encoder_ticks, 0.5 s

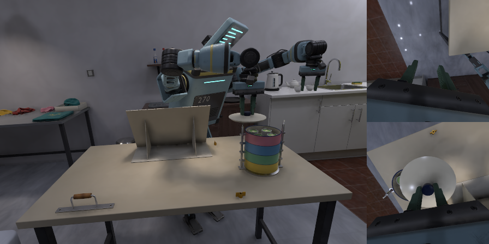R joints 138 31 -110 79 -68 88 78, 571 -203 1091, 1 0 -100, -55 -83 -1, 29. L joints 139 40 -105 75 106 -104 -19, 555 321 1128, -9 12 -99, -79 -61 0, 50. Torso joints 440. Base. Camera 1068 -826 1287, -81 51 -29, 55 84 -5
3624,2395,795,2947,1276,3047,2932,29,3626,2498,848,2899,3251,859,1830,50,440,0,0,2048

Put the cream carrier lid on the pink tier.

3573,2263,811,2829,1281,3039,2951,19,3626,2497,848,2900,3251,859,1832,50,440,0,0,2048
